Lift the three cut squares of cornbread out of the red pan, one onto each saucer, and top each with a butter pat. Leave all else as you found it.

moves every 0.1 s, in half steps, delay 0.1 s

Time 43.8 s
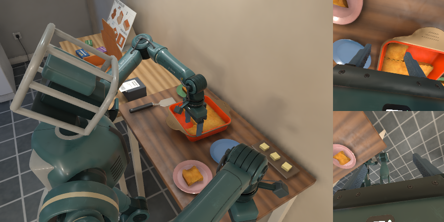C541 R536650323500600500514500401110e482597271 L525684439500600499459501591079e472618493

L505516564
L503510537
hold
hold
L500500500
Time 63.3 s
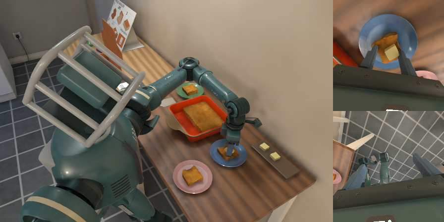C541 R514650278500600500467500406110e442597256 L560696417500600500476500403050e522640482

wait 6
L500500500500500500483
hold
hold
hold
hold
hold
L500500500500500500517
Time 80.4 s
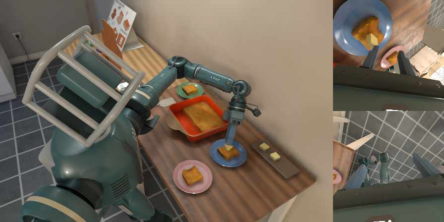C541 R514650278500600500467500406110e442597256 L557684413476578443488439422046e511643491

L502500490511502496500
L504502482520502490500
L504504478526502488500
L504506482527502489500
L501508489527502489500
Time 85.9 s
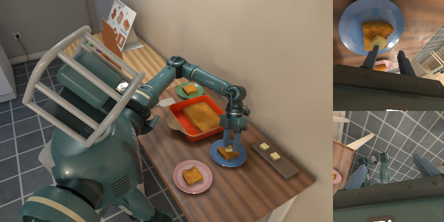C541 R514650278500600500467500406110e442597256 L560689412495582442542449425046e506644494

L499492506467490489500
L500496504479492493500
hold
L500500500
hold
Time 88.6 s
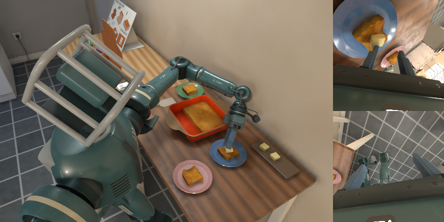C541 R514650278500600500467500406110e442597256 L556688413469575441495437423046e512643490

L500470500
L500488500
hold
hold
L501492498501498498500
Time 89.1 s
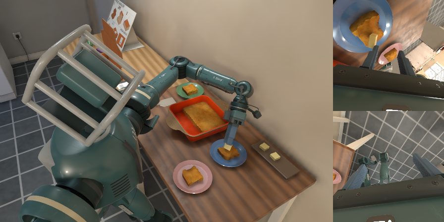C541 R514650278500600500467500406110e442597256 L556683413469575441495437423046e512642490

L501484498504496497500
L508484493
L516492485504496497500
L531500472509490495500
L541504464514484493500e532482475
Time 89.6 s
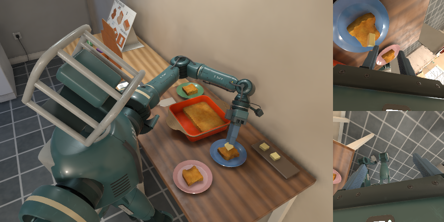C541 R514650278500600500467500406110e442597256 L559681410474578443497441420046e515641488

L551504457518480491500
L554504455520478490500
L555506453521478492500
L556506456521478492500
L556506456521478492500
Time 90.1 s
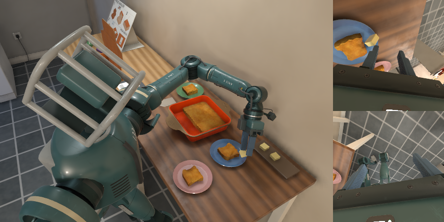C541 R514650278500600500467500406110e442597256 L573682398490589455509456411046e527636477

L557508454521476492500e544470439
L557510454522476495500
L558512456522476495500
L557516458521476497500
L556518460522476499500
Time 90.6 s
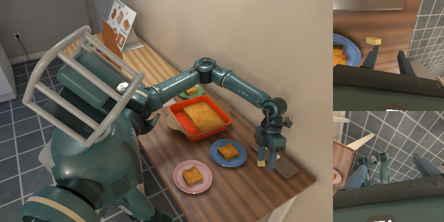C541 R514650278500600500467500406110e442597256 L589685386502596473528474408046e539629458

L556520460522476499500
L556522460522476499500
L549520466516482499500
L541518468511488501500
L533512476
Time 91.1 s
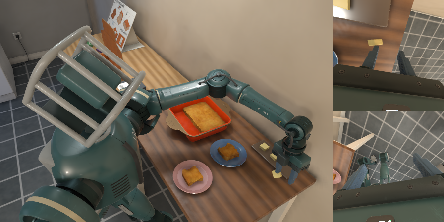C541 R514650278500600500467500406110e442597256 L602691376504599490544489411046e546630435

L525508481
L513504491
hold
hold
L500500500501500498500
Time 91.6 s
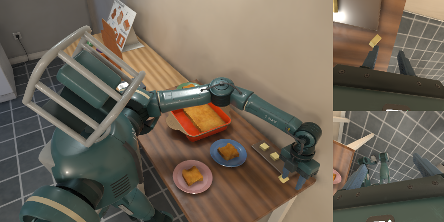C541 R514650278500600500467500406110e442597256 L605692374504599490545490411046e547632429

hold
hold
hold
hold
hold
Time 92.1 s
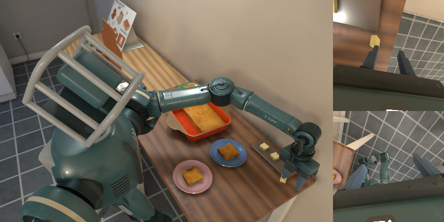C541 R514650278500600500467500406110e442597256 L605692374505599491545490411046e547632429

hold
hold
hold
hold
hold
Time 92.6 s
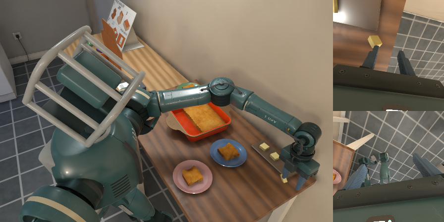C541 R514650278500600500467500406110e442597256 L605692374505599491544490411046e547632429

hold
hold
hold
hold
hold
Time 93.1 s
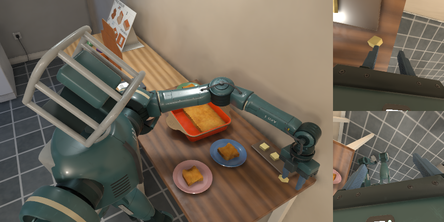C541 R514650278500600500467500406110e442597256 L605692374505599491545490411046e547632429

hold
hold
hold
hold
hold
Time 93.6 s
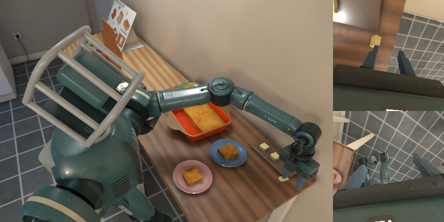C541 R514650278500600500467500406110e442597256 L605692374505599491545490411046e547632429

hold
hold
hold
hold
hold
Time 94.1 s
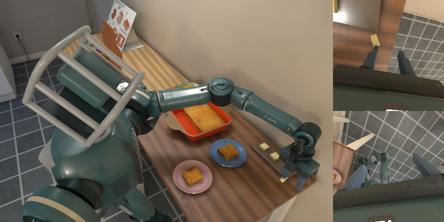C541 R514650278500600500467500406110e442597256 L605692374505599491544490411046e547632429

hold
hold
hold
hold
hold
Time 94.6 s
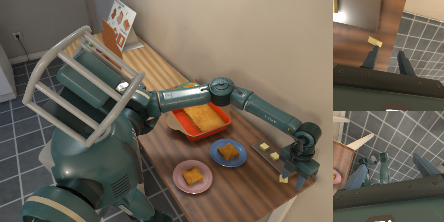C541 R514650278500600500467500406110e442597256 L605692374505599491544490411046e547632429

hold
hold
hold
hold
hold
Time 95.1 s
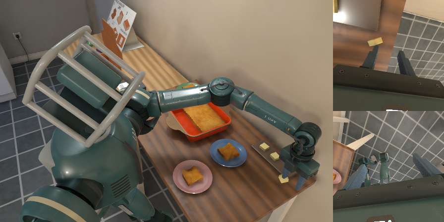C541 R514650278500600500467500406110e442597256 L605692374505599491544490411046e547632429

hold
hold
hold
hold
hold
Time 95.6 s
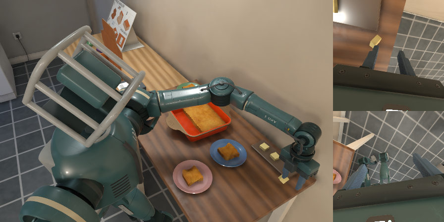C541 R514650278500600500467500406110e442597256 L605692374505599491544490411046e547632429

hold
hold
hold
hold
hold
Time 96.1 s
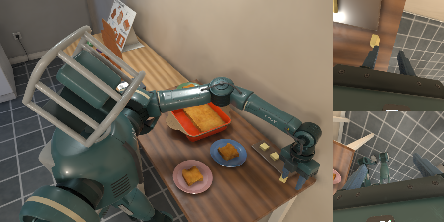C541 R514650278500600500467500406110e442597256 L605692374505599491544490411046e547632429

hold
hold
hold
hold
hold
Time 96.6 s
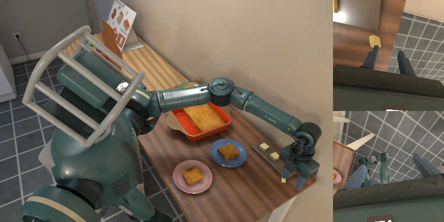C541 R514650278500600500467500406110e442597256 L605692374505599491544490411046e547632429

hold
hold
hold
hold
hold
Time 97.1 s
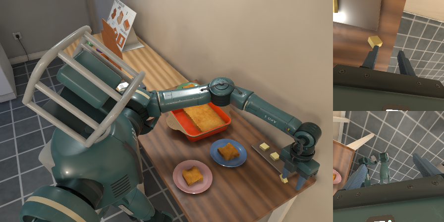C541 R514650278500600500467500406110e442597256 L605692374505599491544490411046e547632429

hold
hold
hold
hold
hold
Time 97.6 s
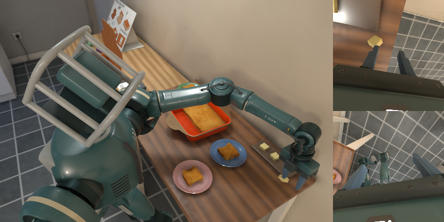C541 R514650278500600500467500406110e442597256 L605692374505599491544490411046e547632429

hold
hold
hold
hold
hold
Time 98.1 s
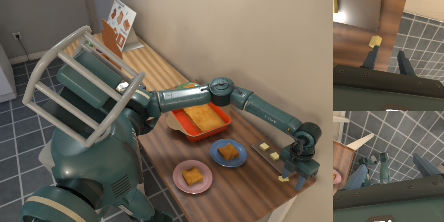C541 R514650278500600500467500406110e442597256 L605692374505599491544490411046e547632429

hold
hold
hold
hold
hold
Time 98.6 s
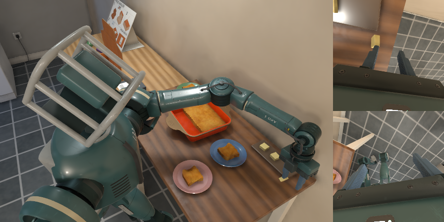C541 R514650278500600500467500406110e442597256 L605692374505599491544490411046e547632429

hold
hold
hold
hold
hold
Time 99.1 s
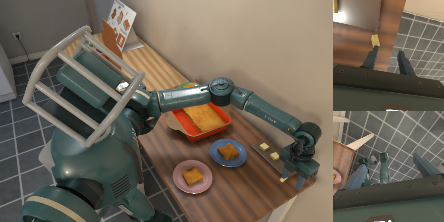C541 R514650278500600500467500406110e442597256 L605692374505599491544490411046e547632429

hold
L496500500
L490498502
L485498504
L481500507
L475504506
L472504507e494488526
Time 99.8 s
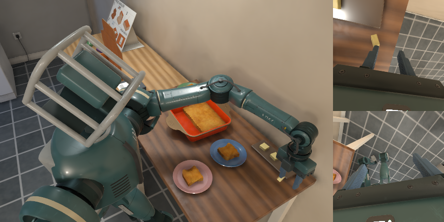C541 R514650278500600500467500406110e442597256 L602692375505599491544490411046e546630434

L471502506e493484525
L470500508
L472502507
L477502507
L483502503
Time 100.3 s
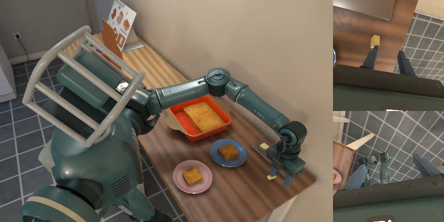C541 R514650278500600500467500406110e442597256 L594692377505599491544490411046e545628440

L490500502
L496502498
L504504495
L511506492
L513506491
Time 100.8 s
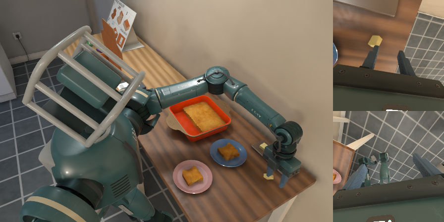C541 R514650278500600500467500406110e442597256 L593693376505599491545490411046e545628440

L516508490
L517508488
L517510488
L514512489
L510510493
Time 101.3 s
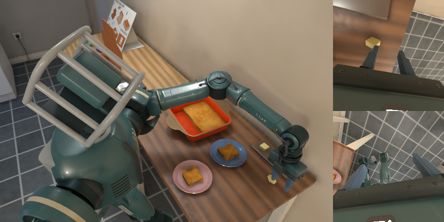C541 R514650278500600500467500406110e442597256 L597695374505599491545490411046e546631435

hold
hold
hold
L490496493
L479492488
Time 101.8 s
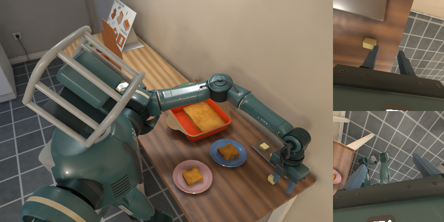C541 R514650278500600500467500406110e442597256 L598696373505599491545490411046e546631434

L468494487
L462500491
L460508497
L462514502
L465518508
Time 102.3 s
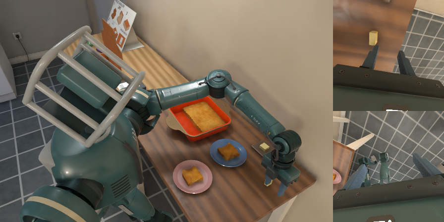C541 R514650278500600500467500406110e442597256 L588697371505599491544490411046e545629438

L474516514
L486510511
hold
L498500499
hold
L500498500
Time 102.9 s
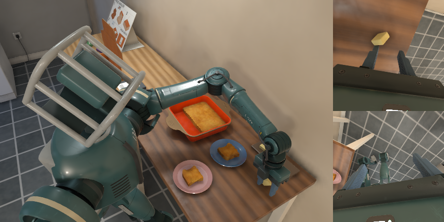C541 R514650278500600500467500406110e442597256 L584699373505599491545490411046e545629442

L512492497499500502500
L524484491498500504500
L533482487497500505500
L534480485
L534482489498500504500
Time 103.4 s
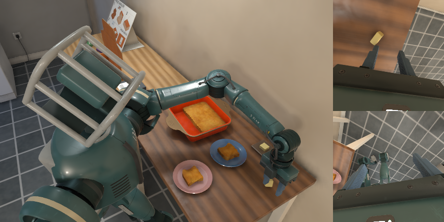C541 R514650278500600500467500406110e442597256 L590695370502599489545490411046e546630437

L531486495498500504500
L526492506498500504500
L518498517498500504500
L515502525496500503500
L512506530496500503500
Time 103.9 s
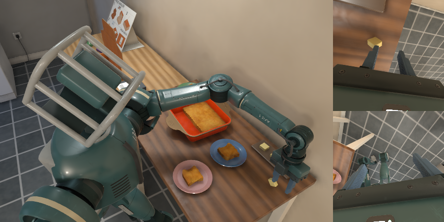C541 R514650278500600500467500406110e442597256 L597693373498599487545490411046e546631434

L512512530498500504500
L513516528
L513520524
L513522519e501506503
L509514513
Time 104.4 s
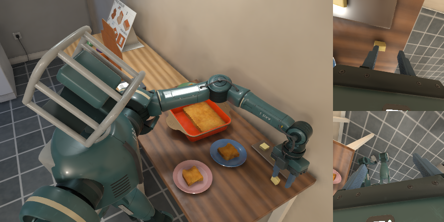C541 R514650278500600500467500406110e442597256 L600697379496599487545490411046e546634437

L503506504
hold
hold
L505502503
L510498507
L515498509
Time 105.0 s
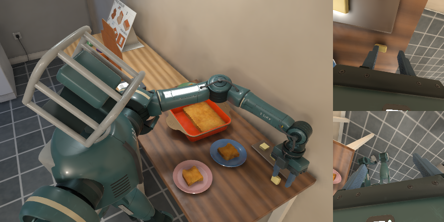C541 R514650278500600500467500406110e442597256 L601698380497599487545490411046e546634437

L517500510
L518502508
L516502508
L511502505
hold
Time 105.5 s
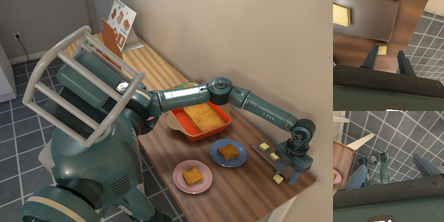C541 R514650278500600500467500406110e442597256 L605698383497599487545490411046e547636435

hold
hold
L508502497503500495500
L516506494505500489500
L519506491507500485500
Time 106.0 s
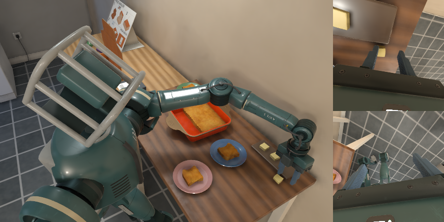C541 R514650278500600500467500406110e442597256 L607699382500599488545490411046e547635434

L520506494506500487500
L519504498505500489500
L519504502504500491500
L517500506
L514500509
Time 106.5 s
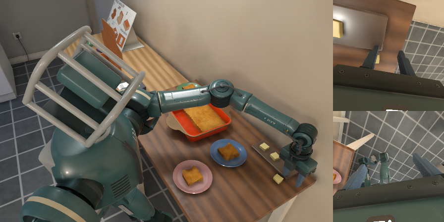C541 R514650278500600500467500406110e442597256 L612700382509599493544489411046e547636431

L514500509
L514500509
L509500504
hold
hold
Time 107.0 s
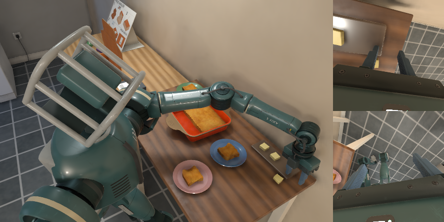C541 R514650278500600500467500406110e442597256 L615700384509599492544489411046e548637429

hold
L493488501502508501500
L483476503505518503500
L472480503505528504500
L463494503506534507500
L461502504506536507500
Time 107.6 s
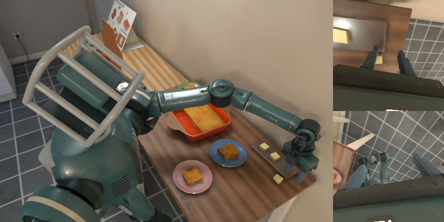C541 R514650278500600500467500406110e442597256 L610696384506600494530493405046e547634433

L461504504506536505500
L461504504508536506500
L464504505509534504500
L477502502505522503500
hold
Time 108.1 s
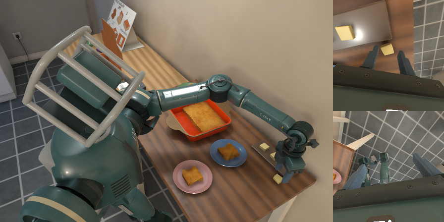C541 R514650278500600500467500406110e442597256 L601697385500600500499500400046e546633437

hold
hold
L500516500
L500528500
L499532502e500506500
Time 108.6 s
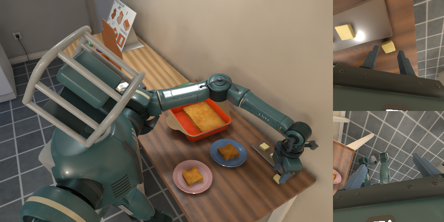C541 R514650278500600500467500406110e442597256 L600699385500600500498500400046e546634437

L499526502
L498514499
hold
hold
L502500501500500500490
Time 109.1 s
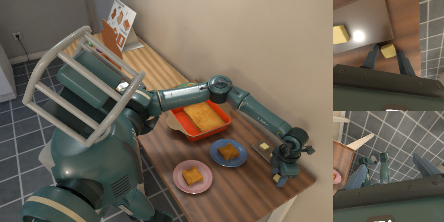C541 R514650278500600500467500406110e442597256 L600704385500600500498500400046e547635437

hold
hold
hold
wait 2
L500488500
L498474499
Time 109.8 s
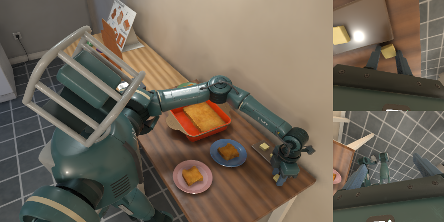C541 R514650278500600500467500406110e442597256 L600704385500600500498500400036e546634437

L498462499
L497456501
L489444508
L475438519
L454448536
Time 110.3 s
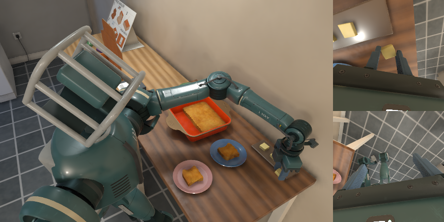C541 R514650278500600500467500406110e442597256 L598692386500600500498500400036e545628441

L436468552
L425486562
L422496563499500502500e458492591
L420502562
L420506562
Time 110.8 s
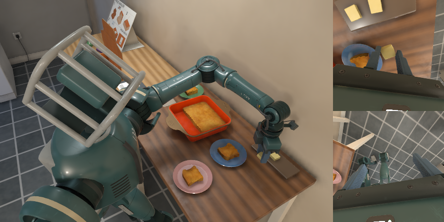C541 R514650278500600500467500406110e442597256 L581685401501600500498500400036e535625464

L423512561
L429514557
L437516550
L450516541
L472510522
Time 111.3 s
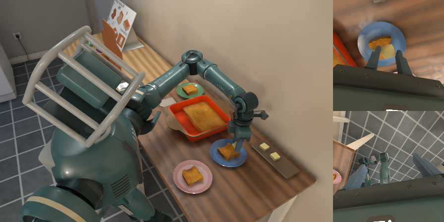C541 R514650278500600500467500406110e442597256 L562688415501600500498500400036e522631481

L490504507
hold
hold
L496518503
L494532504e500504500
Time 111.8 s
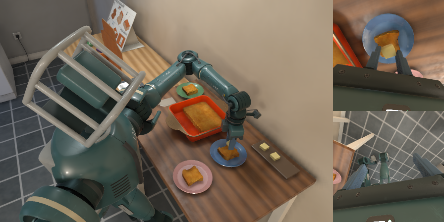C541 R514650278500600500467500406110e442597256 L560689417500600500498500400036e521632482

L496534503e500502500
L499526502
L498516499
L498506499500500500514
hold
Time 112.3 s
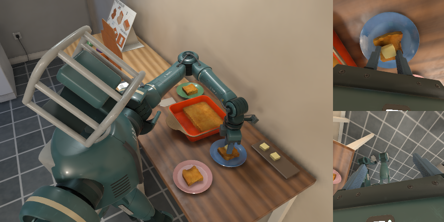C541 R514650278500600500467500406110e442597256 L559696417500600500498500400036e521633482

hold
hold
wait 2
L500500500500500500508
hold
hold
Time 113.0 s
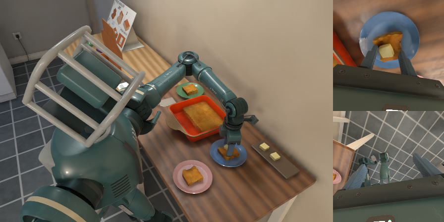C541 R514650278500600500467500406110e442597256 L559696418500600500498500400055e521633482

hold
hold
hold
L504482500
L509464500500496500500
L524454496500484500500
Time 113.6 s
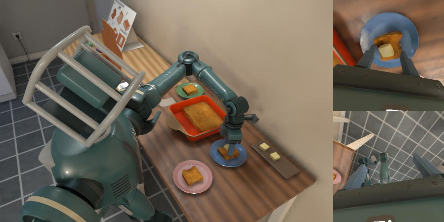C541 R514650278500600500467500406110e442597256 L560693418500600500499500400058e521632482

L544454492500468500495
L563468488500454500500
L575482486500444500500
L581494487500440500500e536478451
L584500486500440500500
